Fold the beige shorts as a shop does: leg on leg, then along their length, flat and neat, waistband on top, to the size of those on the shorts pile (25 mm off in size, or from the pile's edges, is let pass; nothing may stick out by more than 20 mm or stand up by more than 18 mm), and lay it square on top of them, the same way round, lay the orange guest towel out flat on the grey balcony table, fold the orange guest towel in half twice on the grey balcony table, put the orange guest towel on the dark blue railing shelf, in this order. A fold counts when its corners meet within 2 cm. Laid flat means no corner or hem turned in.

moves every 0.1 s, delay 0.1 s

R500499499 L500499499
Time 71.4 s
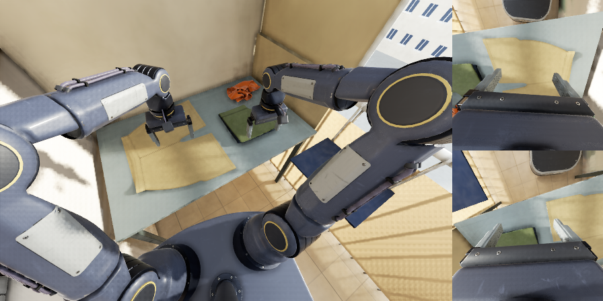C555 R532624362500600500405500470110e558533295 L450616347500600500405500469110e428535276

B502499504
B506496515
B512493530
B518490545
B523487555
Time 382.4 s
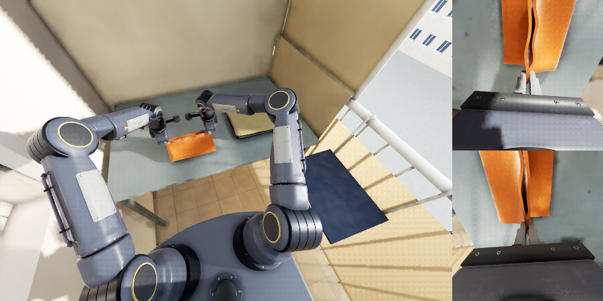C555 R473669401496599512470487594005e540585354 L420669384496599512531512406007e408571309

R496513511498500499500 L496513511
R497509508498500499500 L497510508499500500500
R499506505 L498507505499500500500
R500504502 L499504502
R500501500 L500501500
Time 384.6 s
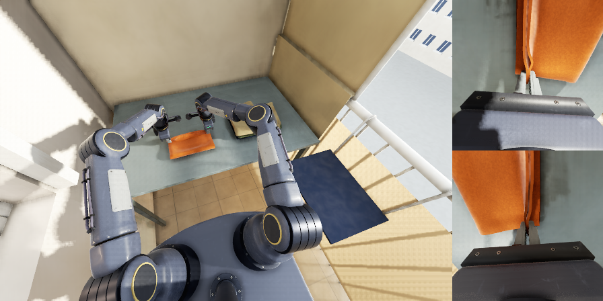C555 R470683413497600508469492595005e527602357 L416683397497600508531509405007e413592320

R499499502500500500519 L499500502500500500517
R499498503 L499499503
R498498505501500500518 L498498505500500500531
R497498506 L498498506501500500500
R498498507502500500520 L498498507502500501515
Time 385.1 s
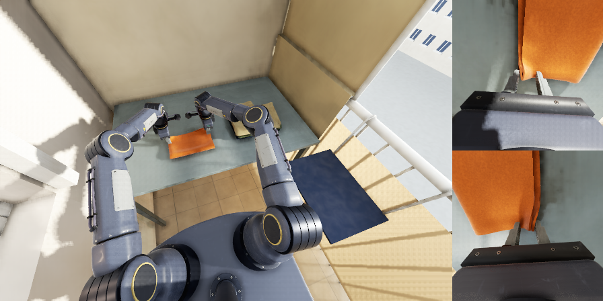C555 R469683416497600508469491595037e525604357 L415683400497600508531508405038e414595321

R498498507503500501500 L498498507503500501500
R498498506 L498498506
hold
R500499500 L500499500501500500500
hold
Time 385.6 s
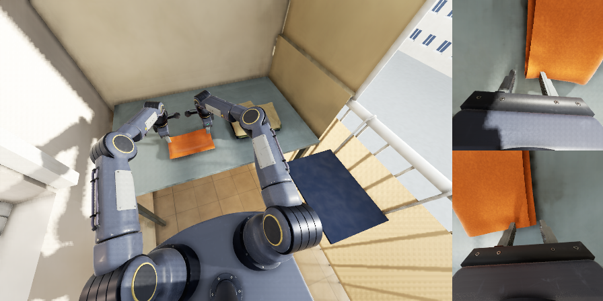C555 R468682419496599511469489595050e522605356 L414682403497599511531511405050e415598322

hold
hold
R501499497 L501499497 B501500500
R501499495 L501499495 B504500500
R502499493 L502499493 B506500500
R503500491 L502500491 B509500500
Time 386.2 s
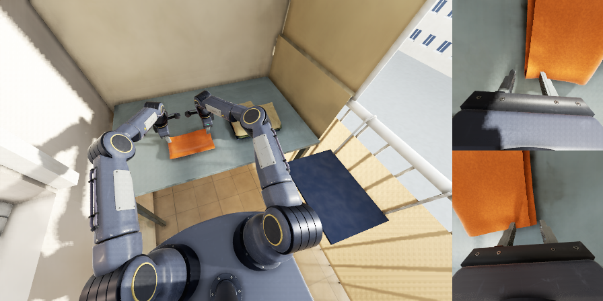C555 R468682418496599511469488595050e523604357 L414682402497599512531512406050e414597322

R504499488 L503499488 B511500500
R504499487 L504499487 B512500500
R504499486 L505498485 B514500499
R505499485 L504499485 B515500499
R505499485 L504499485 B515500500
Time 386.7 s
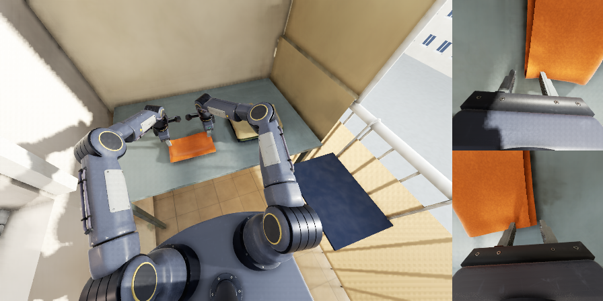C555 R470682412496599511469488594050e529600357 L416682396497599512531512406050e411590319

R504499485 L505499485 B514500500
R504499485 L505498485 B514500500
R504499487 L504500486 B513500500
R504499488 L503499488 B512500500
R503499490 L503499490 B510500499
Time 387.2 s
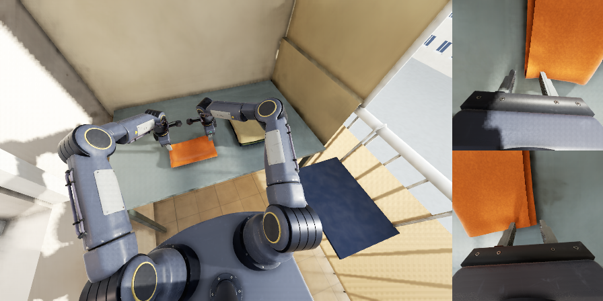C555 R472682405496599511470488595050e535596357 L418682389497599512531512406050e409583315

R503499492 L502498492 B507500500
R502499495 L502499494 B505500500
hold
R500499499
hold
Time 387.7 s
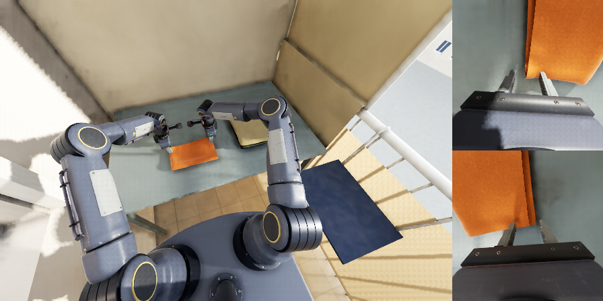C555 R473682402496599511469488595050e537594356 L419682385497599512531512406050e408581314

hold
R500500499
L500500499
hold
hold
R500498499499500500500 L500498499
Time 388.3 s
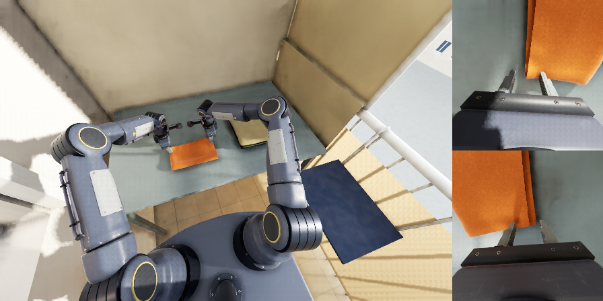C555 R473682402496599511469488595050e537594356 L419682386497599512531512406050e408581314

R500498500498500499505 L500498500499500500504
R499497501497500499500 L500497500498500499500
R499497500496500499510 L501497500497500499509
R499497500494500498500 L501497500496500499500
R499498500493500497511 L501497499495500499512
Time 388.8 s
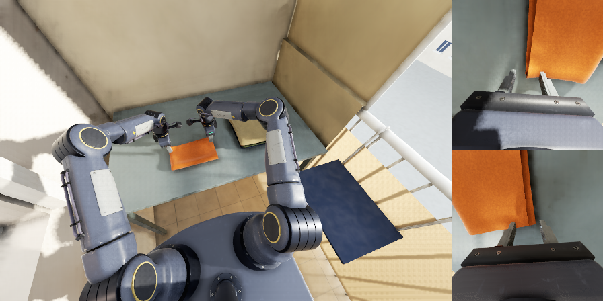C555 R473682402498600506469493595054e535596357 L419681386498600509531509405050e408582315

R499499499493500498500 L500498498496500499500
R501500498493500498505 L501499497496500499504
R502502496493500497500 L502500496496500499500
R501503496493500497500 L502502495497500499497
R500505497494500498500 L501504495498500499500
